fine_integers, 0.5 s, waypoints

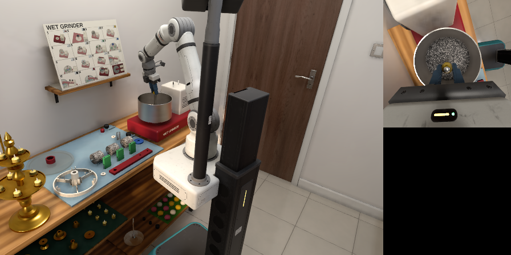R 577 -131 1041, -2 -24 -97, -100 6 0, 25. Base. Camera -656 809 1611, 62 -64 -46, -69 -72 6
57745,-13095,104128,20178,-21516,2465,2458,0,0,0

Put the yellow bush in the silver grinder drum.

57836,-12739,98307,18218,-19454,5424,2060,1,0,0
